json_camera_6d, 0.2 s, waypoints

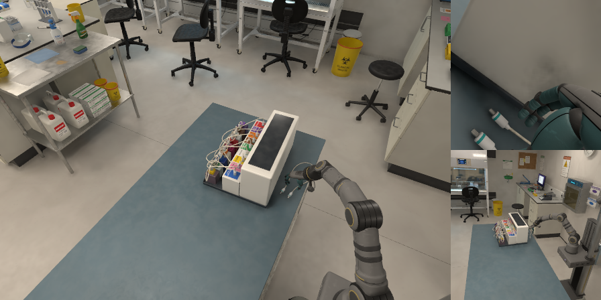R 322 169 1295, 1 69 73, -77 -46 45, 40, tips 12 13 104, 20 65 105, 5 65 105. Base. Camera 1977, -1 -69 -72
{"arm": {"position": [0.322, 0.169, 1.295], "rotation": [-0.640, 0.560, -0.525, -0.768, -0.460, 0.445], "gripper": 0.040, "thumb": [0.012, 0.013, 0.104], "index": [0.020, 0.065, 0.105], "middle": [0.005, 0.065, 0.105]}, "base": [0.000, 0.000, 0.000]}

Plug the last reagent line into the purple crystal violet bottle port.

{"arm": {"position": [0.321, 0.184, 1.305], "rotation": [-0.620, 0.572, -0.537, -0.785, -0.446, 0.431], "gripper": 0.030, "thumb": [0.012, 0.018, 0.104], "index": [0.020, 0.060, 0.105], "middle": [0.005, 0.061, 0.105]}, "base": [0.000, 0.000, 0.000]}
